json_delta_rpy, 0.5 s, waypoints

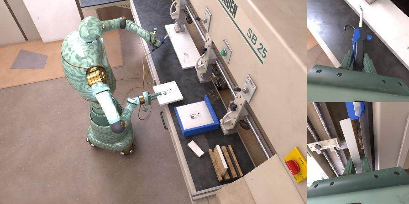R 445 -231 945, 100 8 0, 0 -4 -100, 18. L 553 257 981, 40 45 -80, 65 -75 -9, 33. Base. Camera 209 -1277 2379, 10 57 -82, 97 -23 -4

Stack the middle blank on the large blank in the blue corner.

{"right": {"position": {"x": 22.6, "y": -117.8, "z": 21.1}, "rotation": {"roll": -0.4, "pitch": -0.5, "yaw": -1.8}, "grip": 0.00}, "left": {"position": {"x": 13.8, "y": -0.1, "z": -32.1}, "rotation": {"roll": 1.7, "pitch": -9.2, "yaw": 27.4}, "grip": 0.22}}
